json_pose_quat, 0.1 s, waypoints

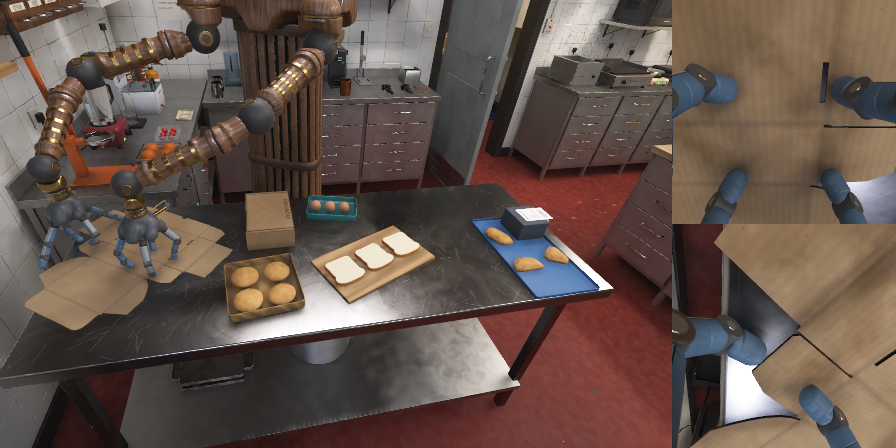R 758 -392 888, 2 14 -99, 13 98 14, 45, tips 0 -32 163, 144 0 159, 0 32 163, -146 0 157. L 771 -115 901, 0 -1 -100, -61 79 -1, 109, tips 0 65 179, 65 1 179, 0 -64 179, -64 0 179. Base. Camera 1481 673 1723, -78 -19 -59, -26 96 4
{"right": {"position": [0.758, -0.392, 0.888], "rotation": [0.004, 0.067, 0.995, 0.072], "gripper": 0.045, "thumb": [0.000, -0.032, 0.163], "index": [0.144, 0.000, 0.159], "middle": [0.000, 0.032, 0.163], "ring": [-0.146, 0.000, 0.157]}, "left": {"position": [0.771, -0.115, 0.901], "rotation": [0.001, -0.321, 0.947, -0.003], "gripper": 0.109, "thumb": [0.000, 0.065, 0.179], "index": [0.065, 0.001, 0.179], "middle": [0.000, -0.064, 0.179], "ring": [-0.064, 0.000, 0.179]}, "base": [0.000, 0.000, 0.000]}

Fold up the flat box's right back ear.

{"right": {"position": [0.760, -0.383, 0.881], "rotation": [0.005, 0.063, 0.996, 0.070], "thumb": [0.000, -0.033, 0.163], "index": [0.146, 0.000, 0.157], "middle": [0.000, 0.033, 0.163]}, "left": {"position": [0.771, -0.115, 0.880], "rotation": [0.003, -0.321, 0.947, 0.001], "gripper": 0.114, "thumb": [0.000, 0.064, 0.180], "index": [0.066, -0.005, 0.181], "middle": [0.000, -0.071, 0.180], "ring": [-0.066, -0.002, 0.181]}, "base": [0.000, 0.001, 0.001]}
